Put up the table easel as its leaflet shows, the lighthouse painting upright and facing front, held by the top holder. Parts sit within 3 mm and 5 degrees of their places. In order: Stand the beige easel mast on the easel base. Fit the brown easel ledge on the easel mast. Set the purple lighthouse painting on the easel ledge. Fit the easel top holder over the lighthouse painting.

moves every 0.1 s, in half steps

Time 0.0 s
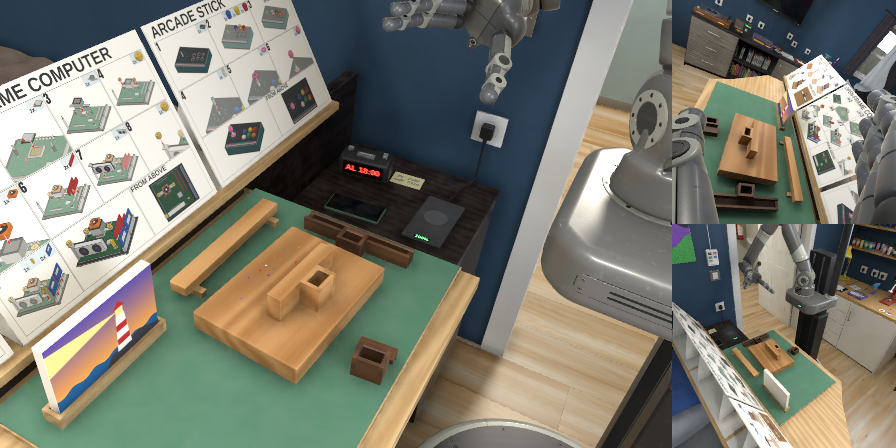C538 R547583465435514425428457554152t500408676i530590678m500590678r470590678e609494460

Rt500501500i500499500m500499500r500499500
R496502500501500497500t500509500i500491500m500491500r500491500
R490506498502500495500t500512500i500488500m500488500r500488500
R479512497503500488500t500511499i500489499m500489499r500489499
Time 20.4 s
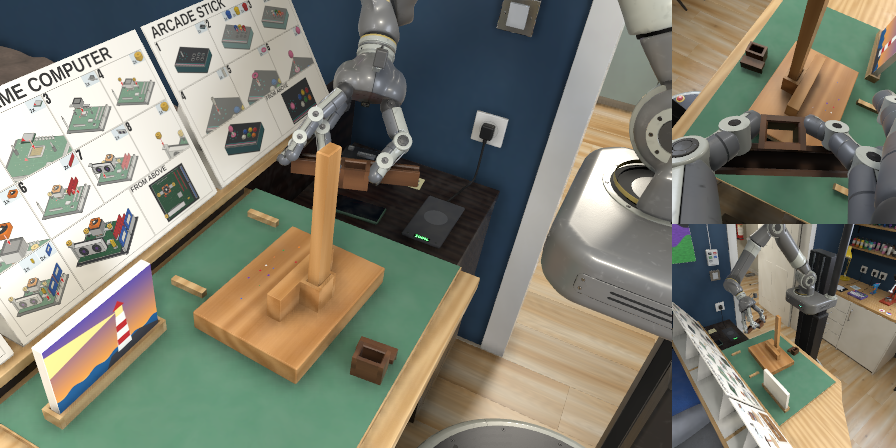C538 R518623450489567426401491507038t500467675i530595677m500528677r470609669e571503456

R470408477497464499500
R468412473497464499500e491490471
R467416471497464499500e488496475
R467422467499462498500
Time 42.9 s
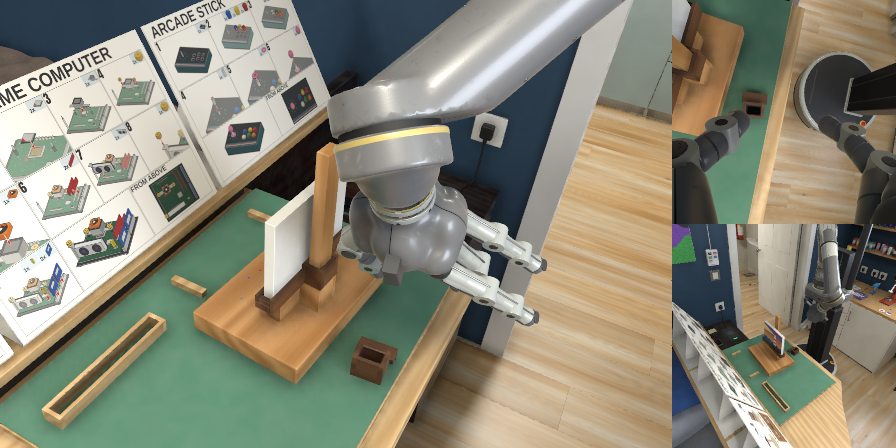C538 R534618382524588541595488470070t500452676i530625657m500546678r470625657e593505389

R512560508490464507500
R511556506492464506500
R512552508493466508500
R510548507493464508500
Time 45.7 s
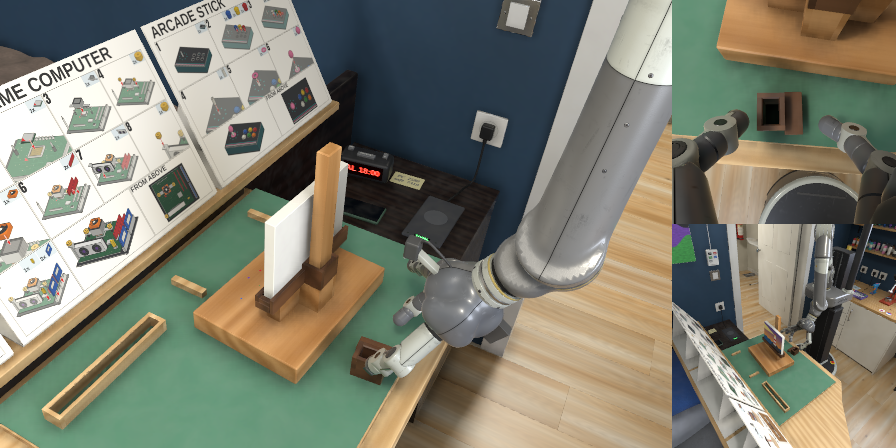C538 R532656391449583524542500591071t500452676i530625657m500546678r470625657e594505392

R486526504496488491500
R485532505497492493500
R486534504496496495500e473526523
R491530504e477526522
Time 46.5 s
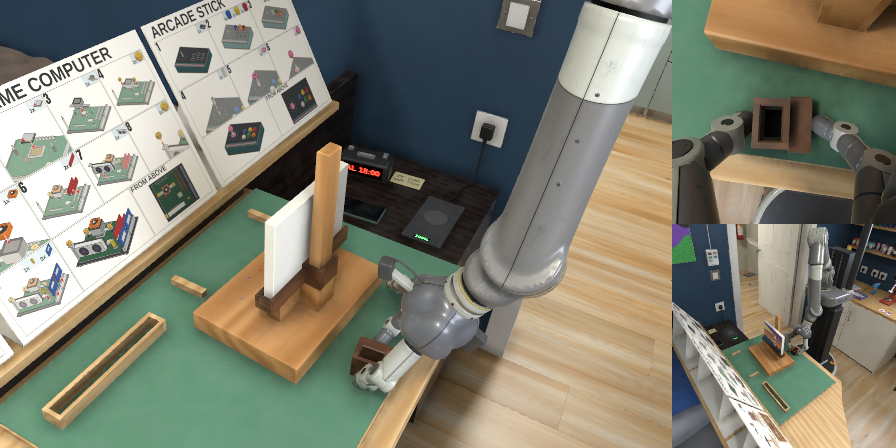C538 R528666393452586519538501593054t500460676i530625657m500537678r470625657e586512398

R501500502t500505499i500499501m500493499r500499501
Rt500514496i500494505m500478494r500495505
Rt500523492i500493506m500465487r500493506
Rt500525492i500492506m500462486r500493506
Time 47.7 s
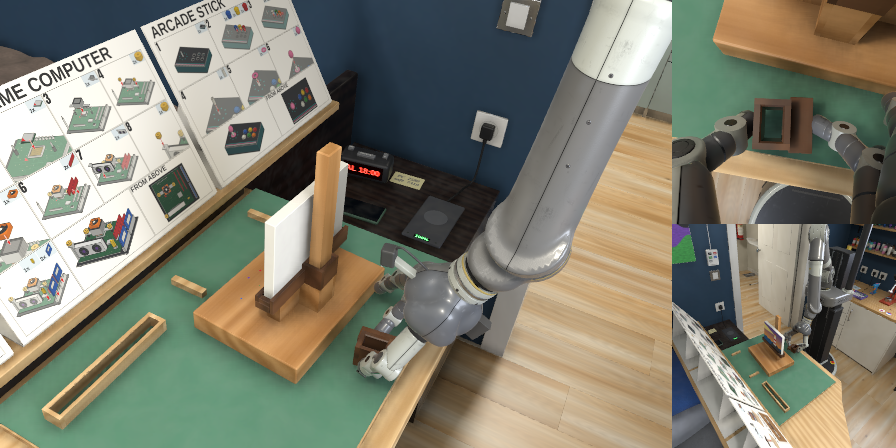C538 R529659394451586517533501594050t500463675i530600674m500536678r470605671e590508398

R513420514500480500500r500492504
R515408519500474500500
R517402527500472500500i500499500r500496502
R516402530499472498500r500496502
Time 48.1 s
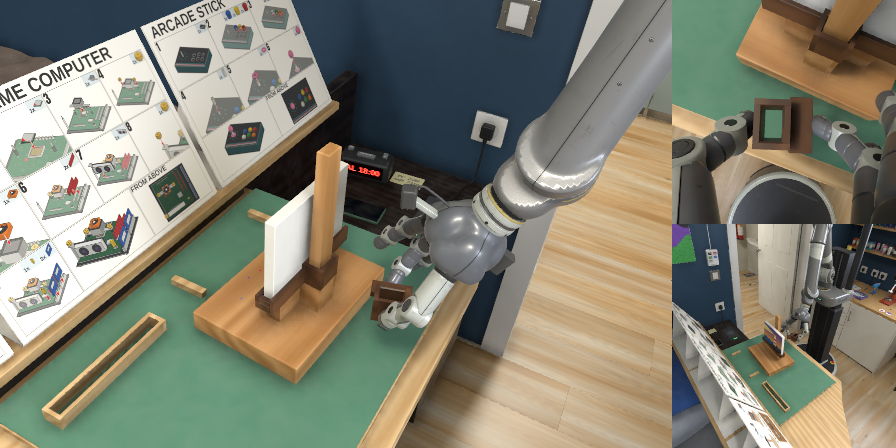C538 R532641397449585508517500599050t500463675i530597676m500536678r470598675e611494400

R512416527497476499500
R509434524499480498500i500498501r500497501
R506442524500482500500
R504440523500480500500
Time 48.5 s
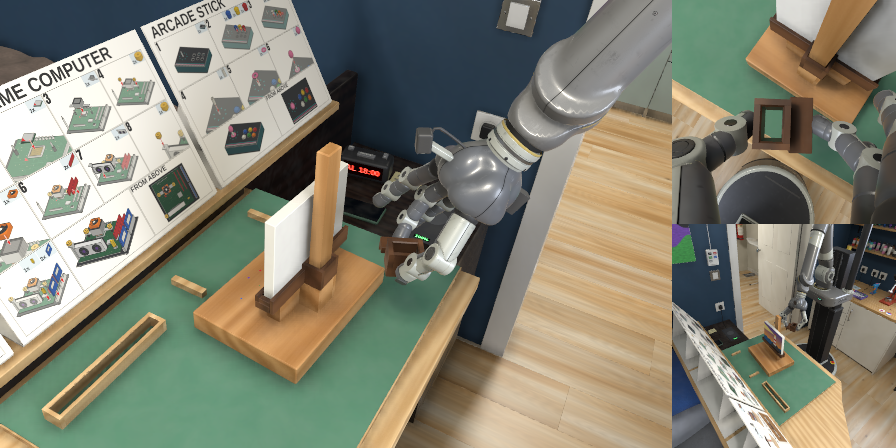C538 R534624403448586499499500600050t500463675i530595676m500536678r470594676e628486402

R502432530500478500500e561484499
R501428530499476498500
R494422529497472499500
R488414536498468501500
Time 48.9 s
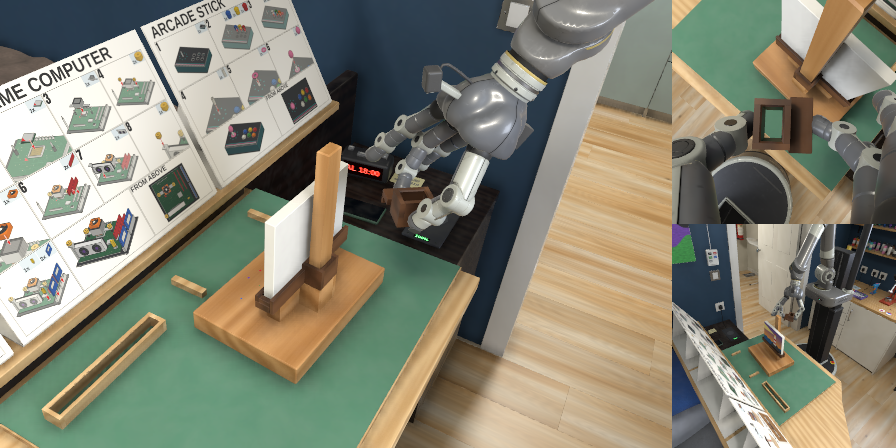C538 R534607410450586489479500598050t500463675i530595677m500536678r470594676e640483400

R481412540498464501500
R474416538500462500500
R460430533499462498500
R454442530497462499500
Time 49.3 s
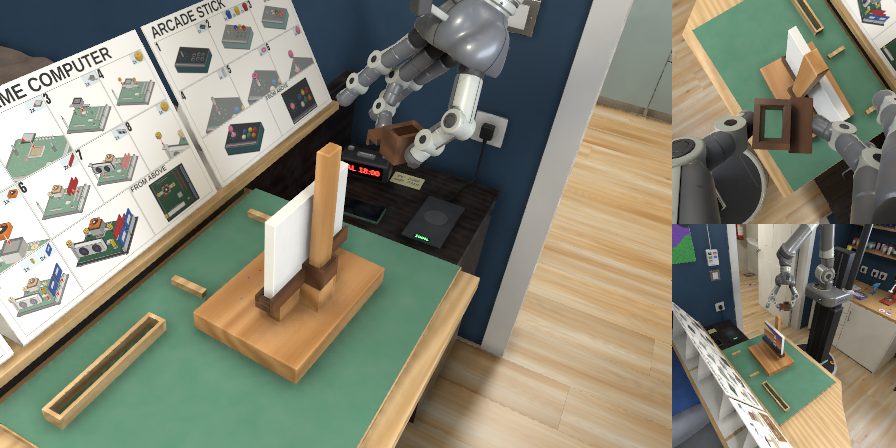C538 R527590417455586475452500588050t500463675i530595677m500536678r470594676e641484402

R447458524498462501500
R441470516500462500500
R435486507500464500500
R433502502500464500500
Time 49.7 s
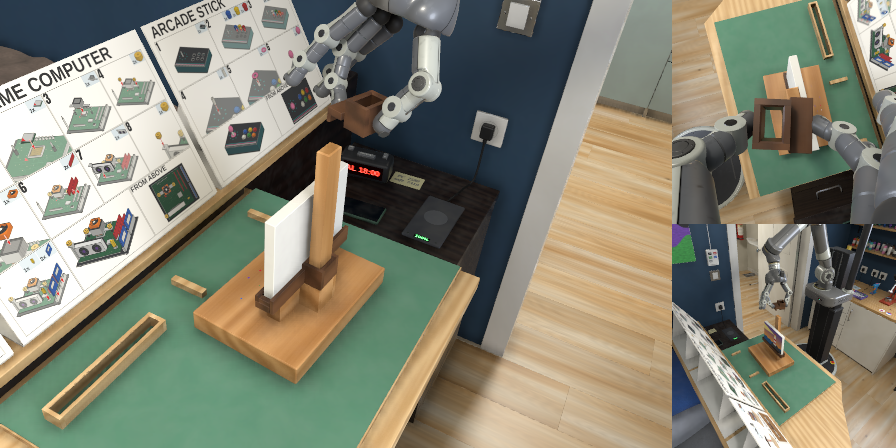C538 R514584420465586463428501570050t500463675i530595677m500536678r470594676e629489415

R441512496498466501500
R450518492498470501500
R466516493501480502500
R480512496501488502500
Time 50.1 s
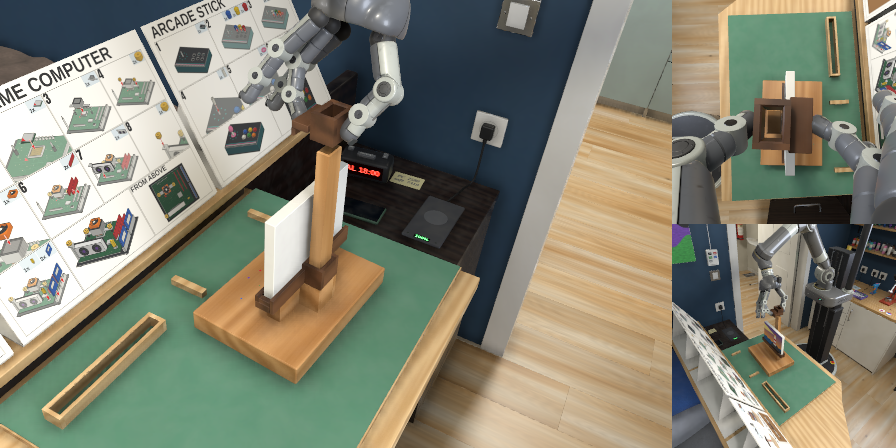C538 R505588418473586457416501554050t500463675i530595677m500536678r470594676e616498425

R492506497501494502500
hold
hold
R502500499498500501500
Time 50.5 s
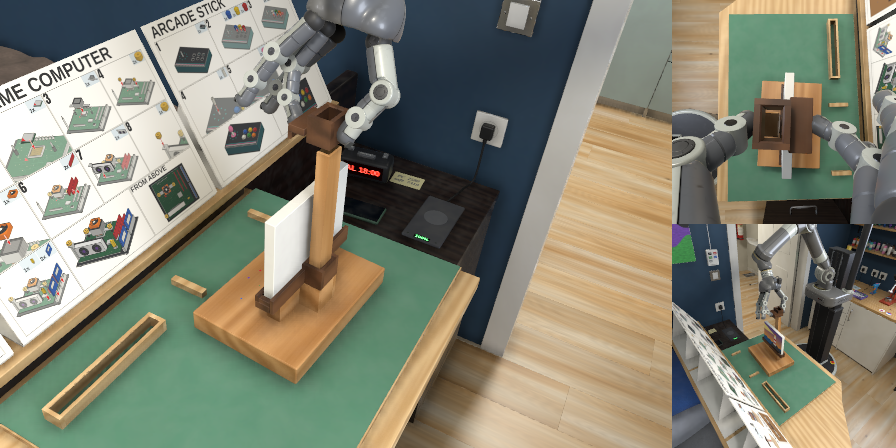C538 R504589418473586456415500552050t500463675i530595677m500536678r470594676e614500426

hold
R500500500500500500500
R500500500
R502502499
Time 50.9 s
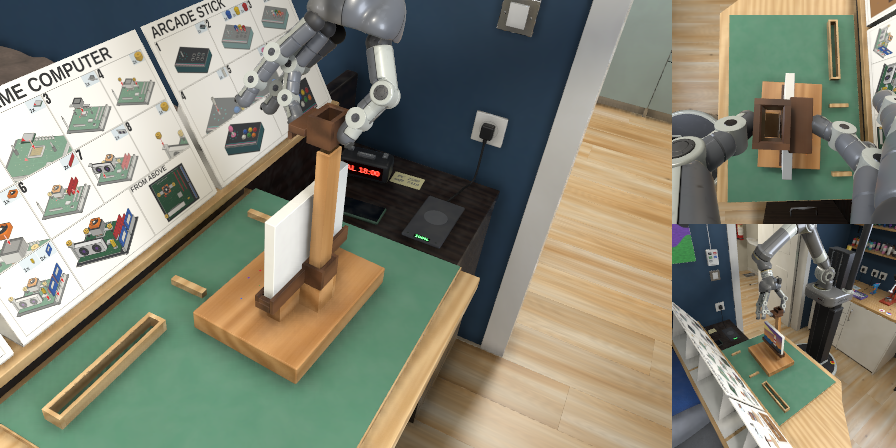C538 R504589418473586456415501552050t500463675i530595677m500536678r470594676e614500426

R504508500
R504512500501502502500
R504512498
R504512498
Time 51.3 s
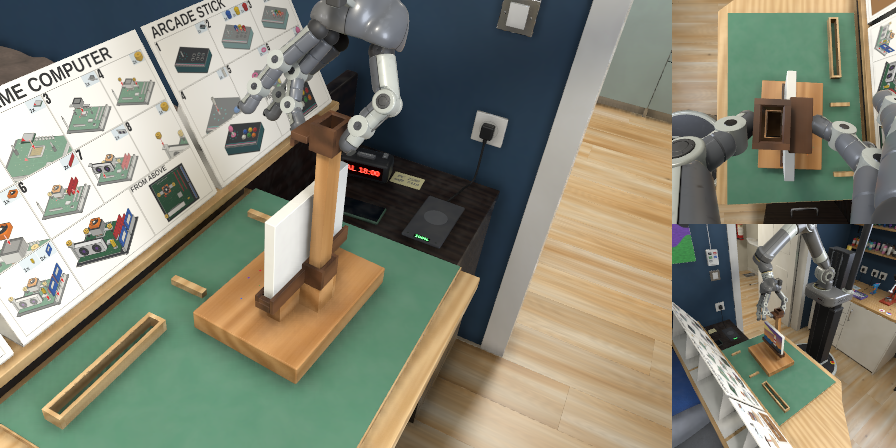C538 R505591418472586456415500553050t500463675i530595677m500536678r470594676e615499426

R500516500
R500518500
R500524500
R502532499
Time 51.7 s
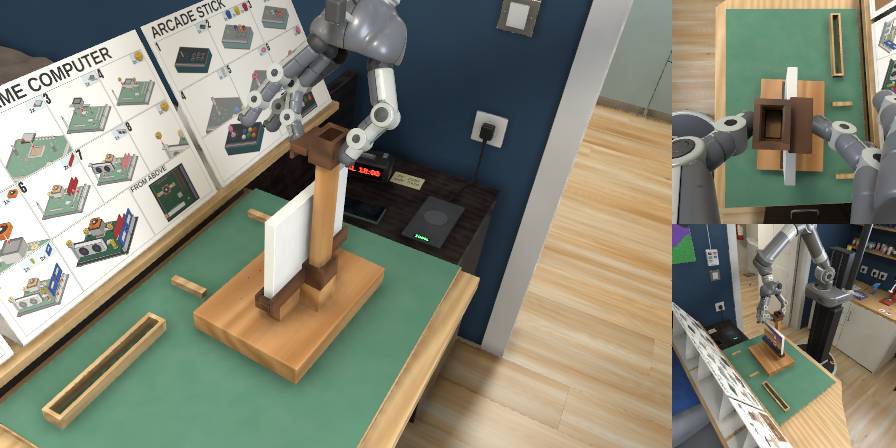C538 R505596418472586456415500553050t500463675i530595677m500536678r470594676e614500427

R502542499
R500548500
R502546499
R502540499
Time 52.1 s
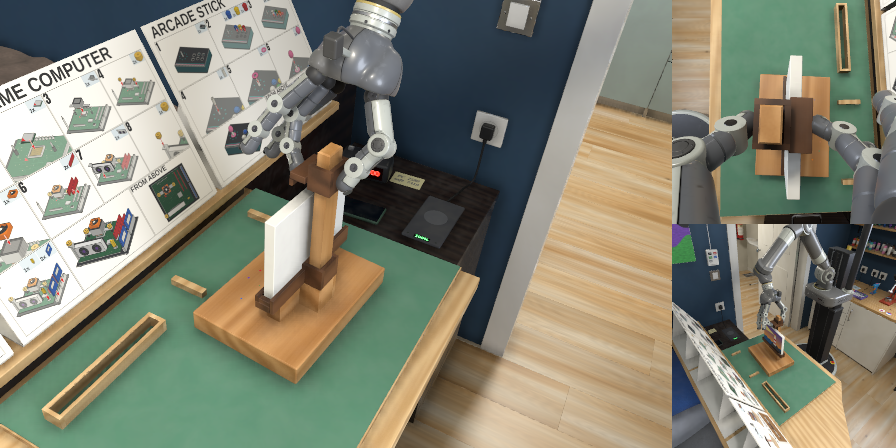C538 R505606417473586456415500553050t500463675i530595677m500536678r470594676e611503429

R502530499
R500522500
R500518500
R500516500
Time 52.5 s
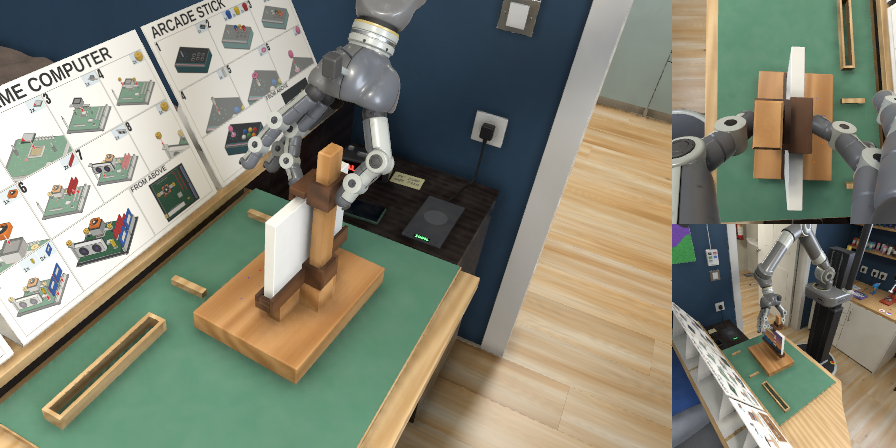C538 R505612417473586456415500553050t500463675i530595677m500536678r470594676e609505430

R501510502
R501506502
hold
R500502500
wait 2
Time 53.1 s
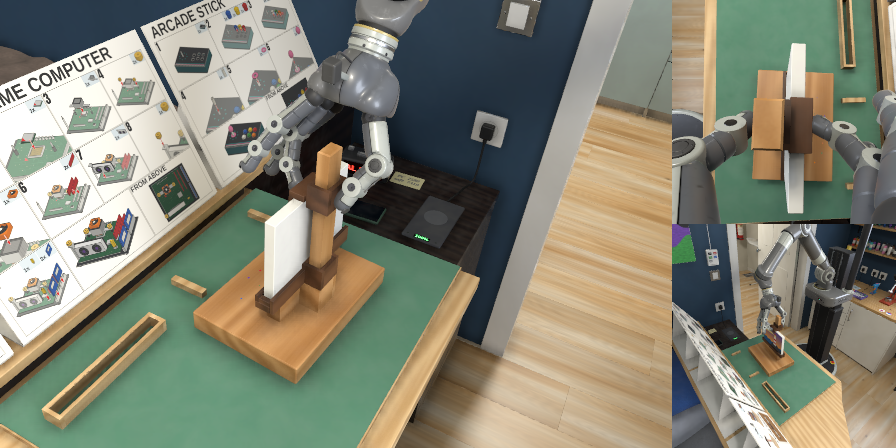C538 R505613418472586456415500553050t500462675i530595677m500536678r470594676e609505431

Rt500517496m500472492
R500500500t500504499m500493499
Rt500499500m500501500
Rt500498500m500502500
Rt500497500m500503500
Rt500495500i500504498m500504500r500504498
Rt500485500i500516491m500514500r500516492
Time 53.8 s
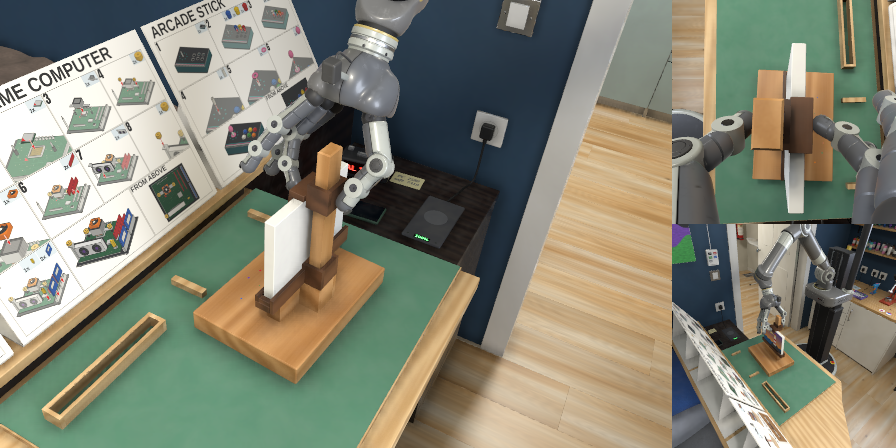C538 R505613418472586456415500553057t500459675i530595676m500540678r470595676e609505431

R501496502t500481500i500517491m500517500r500520489
R504490505t500485500i500516490r500519488
R507478510i500514490m500507500r500514490
R512464517i500510492r500511491e519490502
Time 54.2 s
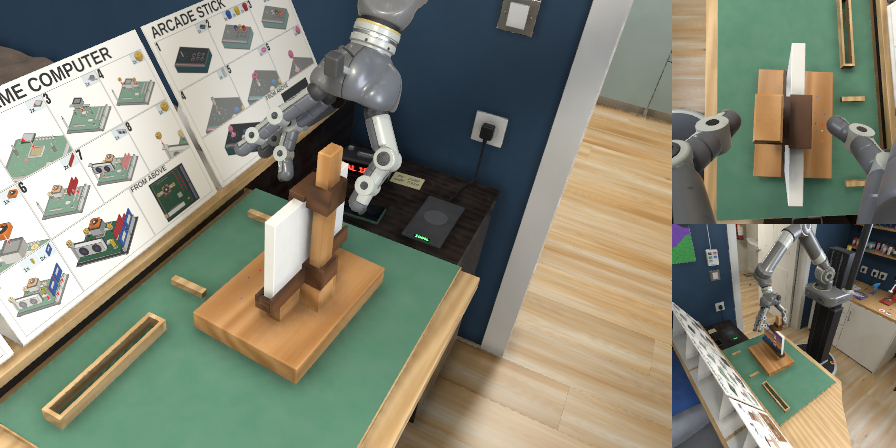C538 R506610419472586456415500553090t500443676i530615665m500556678r470617663e610504430

R517452523i500510492
R524438529r500503497
R531426530r500505496
R537420527
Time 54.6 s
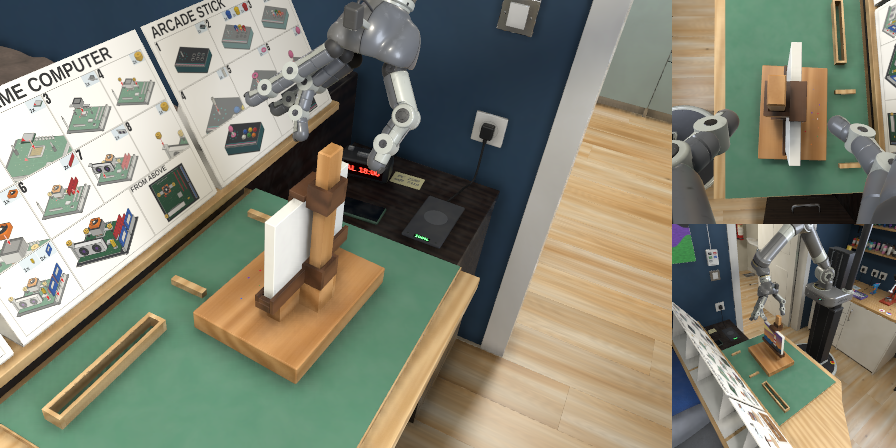C538 R511597425472586457415499553091t500442676i530624657m500556678r470621660e618499429

R541422523r500504496
R539430518r500501499
R532442512
R521462508499498498500
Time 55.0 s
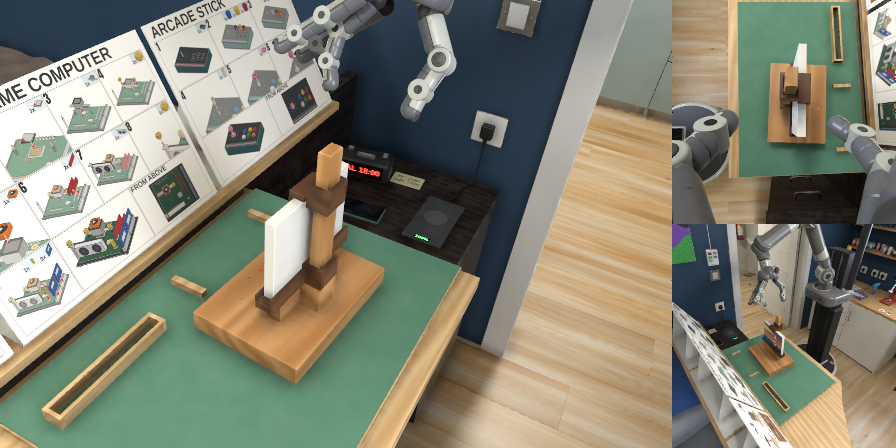C538 R520581429472586457415499553091t500442676i530624657m500556678r470625656e627493424

R512478503
hold
hold
hold
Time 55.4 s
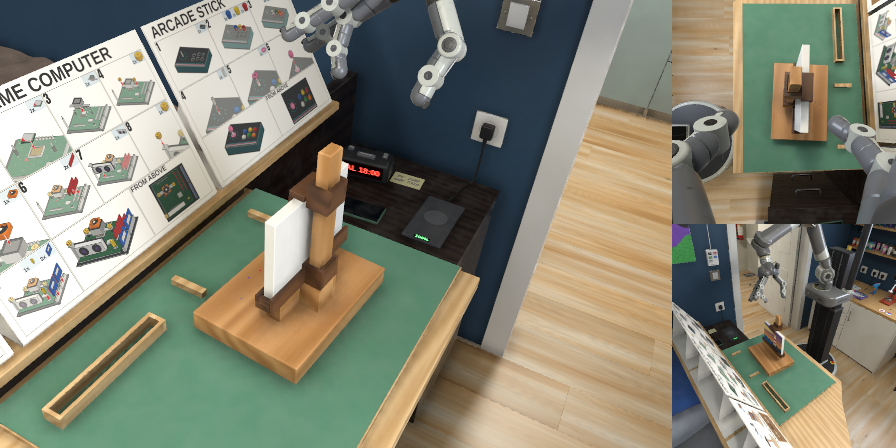C538 R521578429473586457415500553091t500442676i530624657m500556678r470625657e628492423

hold
hold
hold
hold
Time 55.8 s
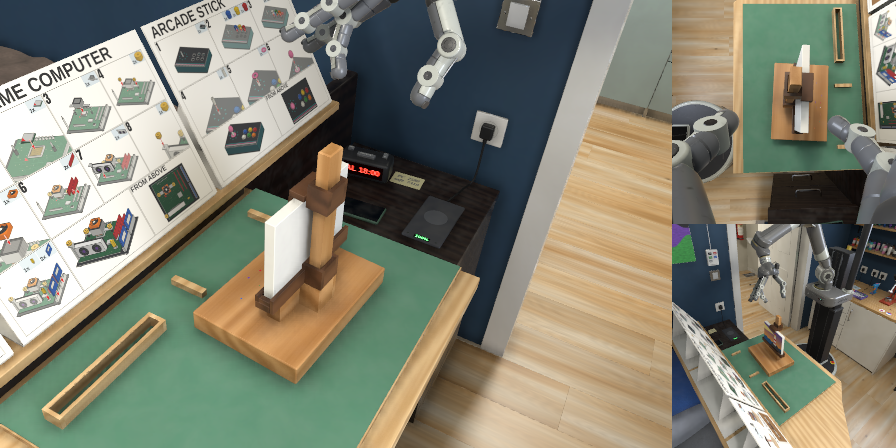C538 R521579429473586456415500553091t500442676i530624657m500556678r470625657e628492423

hold
hold
hold
hold
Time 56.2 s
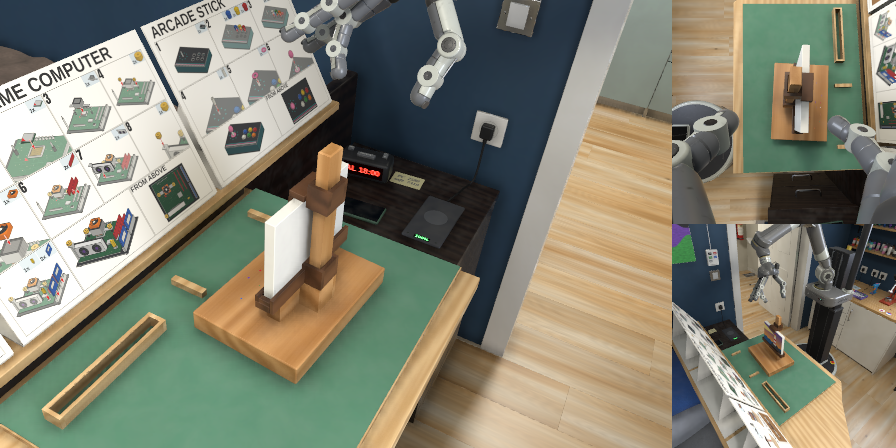C538 R521579429473586456415500553091t500442676i530624657m500556678r470625657e628492423

done
